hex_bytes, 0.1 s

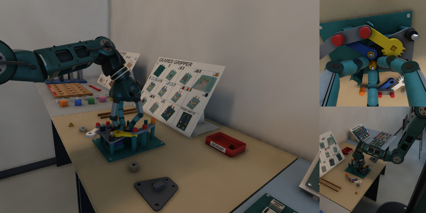R -99 256 566, 0 100 0, -100 0 1, 18, tips 0 -17 152, 16 9 151, -14 8 151. Base. Camera 318, 2 31 95, 100 -7 0

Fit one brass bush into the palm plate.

7FE804797800800800DCE8008008007E87FD7FC800800800800800800
